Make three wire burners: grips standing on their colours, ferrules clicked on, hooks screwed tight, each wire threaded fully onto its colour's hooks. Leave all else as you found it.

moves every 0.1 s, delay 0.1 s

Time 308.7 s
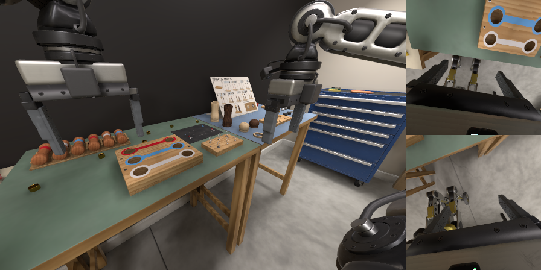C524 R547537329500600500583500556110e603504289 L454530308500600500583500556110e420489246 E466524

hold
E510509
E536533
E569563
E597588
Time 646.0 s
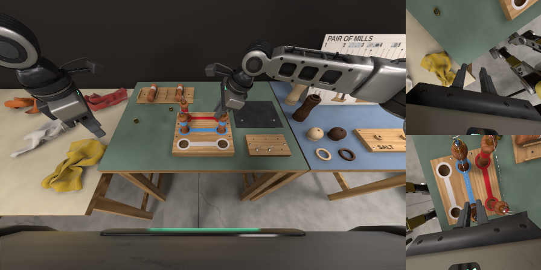C555 R511592338466593511502489599014e594538299 L427578309499600500564501424030e373519260 E500555

R500499500
R502495499
R504490499
R509482497499501500500
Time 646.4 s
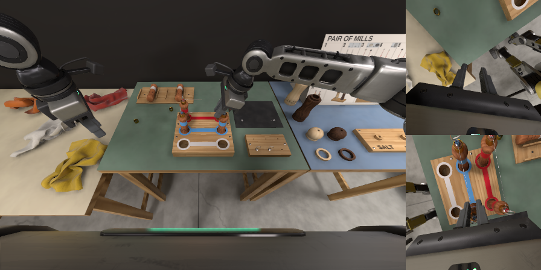C555 R512591338466593511502489599014e595537298 L427578309499600500564501423030e373519260 E500555

R515476494499502499516
R526478489498506497500
R536483484496510495500
R545491479495515494500e529488476
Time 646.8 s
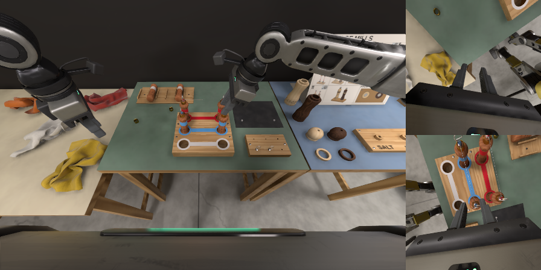C555 R520582334469595511508491599030e602533293 L427578309499600500564501423030e373519260 E500555

R550496476494517493500e531488472
R552499474494518492500
R552499474493518491500
R552498474493519492500
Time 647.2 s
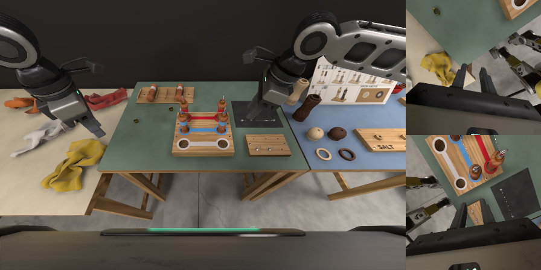C555 R541579324482598509532497595030e614529280 L427578309499600500564501423030e373519260 E500555

R552498474493519492500
R551498474494518492500
R546498476494516492500
R535499482495512494500
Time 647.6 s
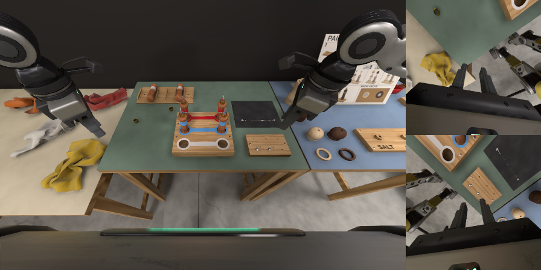C555 R563578313495600504556500583030e623528265 L427578309499600500564501423030e373519260 E500555

R523500489497508496500
R512500495
R504500498499501499500
hold
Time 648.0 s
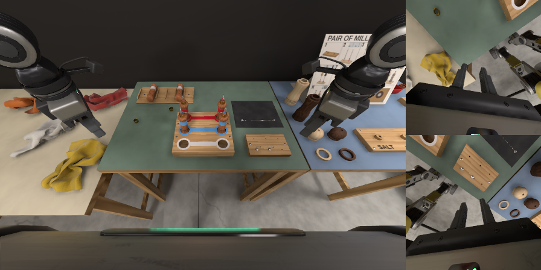C555 R572578309500600500564500577030e625528260 L427578309499600500564501424030e373519260 E500555

hold
B501500500
B509500500
B523500501
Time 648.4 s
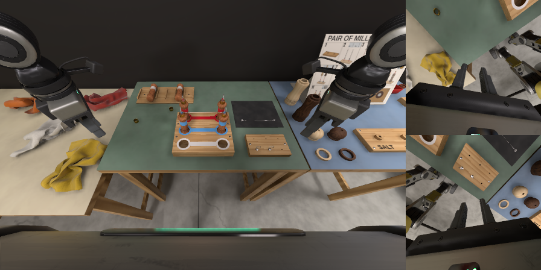C555 R571578309500600500564500577030e625528261 L427578309499600500564501423030e373519262 E500555

B539500501
B550500501
B555500501
B555500501
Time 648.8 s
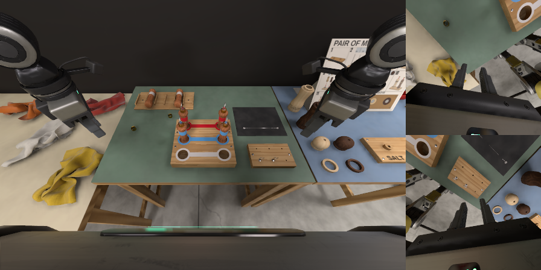C555 R571578309500600500564500577030e625528263 L427578309499600500564501424030e373519263 E500555

B548500501
B536500501
B521500501
hold
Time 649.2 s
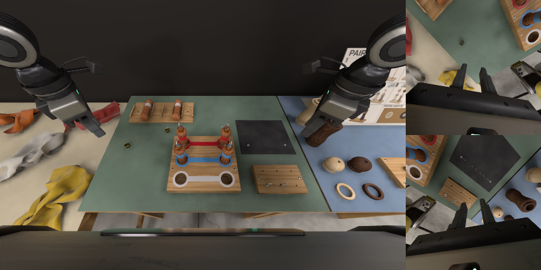C555 R571578308500600499564501577030e625528260 L427578309499600500564500424030e373519260 E500555

hold
hold
hold
hold
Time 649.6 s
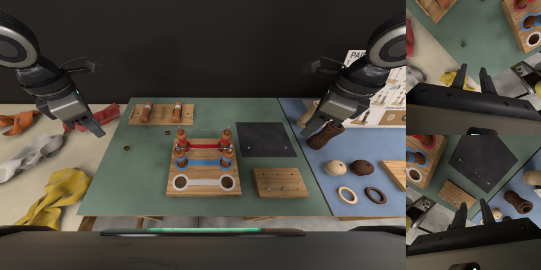C555 R571578309500600500564500577030e625528260 L427578309499600500564501423030e373519261 E500555

hold
hold
L501503507500507500509
L501507516500516500500
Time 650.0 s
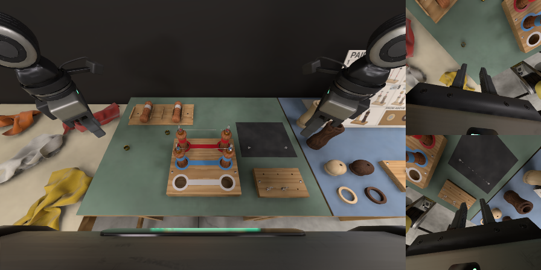C555 R571578309500600500564500577030e625528260 L427578309499600500564501423030e374519261 E500555

L502513527500527500500
L503517537500537500500
L503520543500544500500
L503521546500547500500e520498534
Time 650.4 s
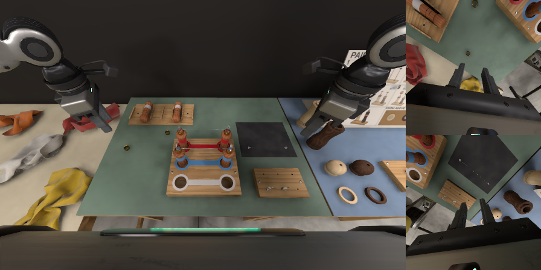C555 R571578309500600500564500577030e625528260 L428584322500600500524500403039e379518273 E500555

L503521547500547500500
L503521547501547500500
L504522547501548500500
L504521547501548500500
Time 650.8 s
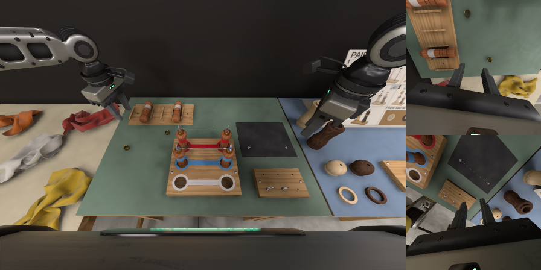C555 R571578309500600500564500577030e625528260 L429593342500600500456500410039e389521287 E500555

L504521547501548500500e532515532
L503521547500547500500e536516530
Re501500500 L503520545501545500500e539519528
L503519541501542500500e539522523
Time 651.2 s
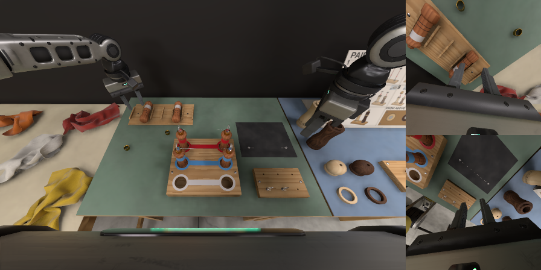C555 R571578309500600500564500577030e625528260 L431602362500600499409500459039e404528300 E500555

L502515532501533500500e535520518
L502510521501522500500e527514513
L501504511501511500500
hold
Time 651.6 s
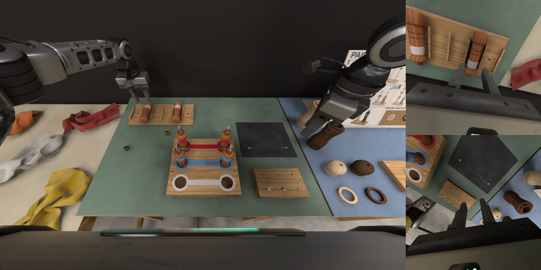C555 R571578309500600500564500577030e625528260 L432608373500600500400500501039e416535306 E500555

hold
hold
hold
hold
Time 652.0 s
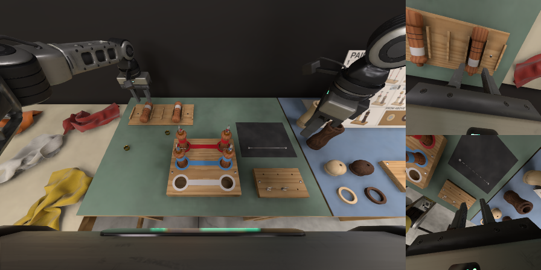C555 R571578309500600500564500577030e625528260 L432608374500600500400500502039e416535306 E500555

hold
hold
L499500499
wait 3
L501507499
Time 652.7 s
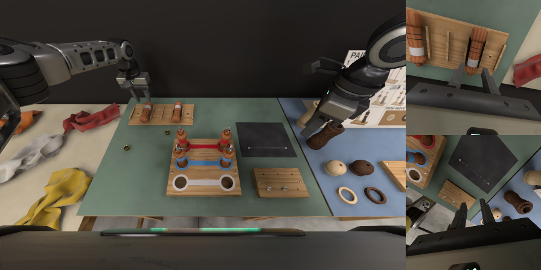C555 R571578309500600500564500577030e625528260 L431608374500600500400500502039e416535305 E500555

L501515499500499500500
L500522499
L500523500500499500500
L500520499
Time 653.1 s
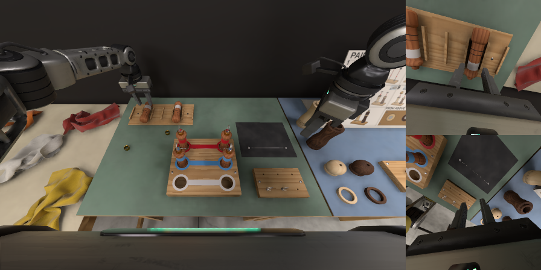C555 R571578309500600500564500577030e625528260 L432615373500600500400500501039e418539306 E500555

L500513500
L500506500
hold
hold
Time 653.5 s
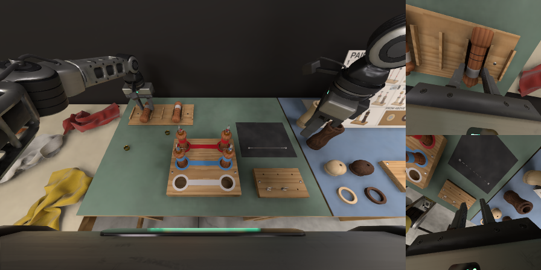C555 R571578309500600500564500577030e625528260 L432620373500600500400500501039e419542306 E500555

L499500500500500500461
hold
L500500500
hold
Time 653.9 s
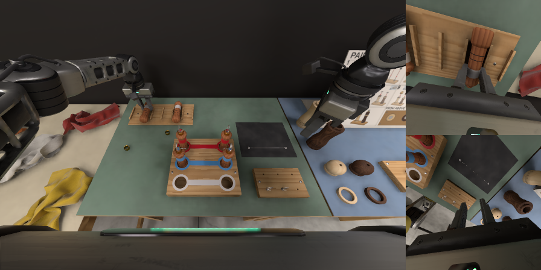C555 R571578309500600500564500577030e625528260 L431620373500600500400500500027e419542306 E500555

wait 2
L500494500
L500487500
L500476499
L500466497499499500500
L500457493e483471495
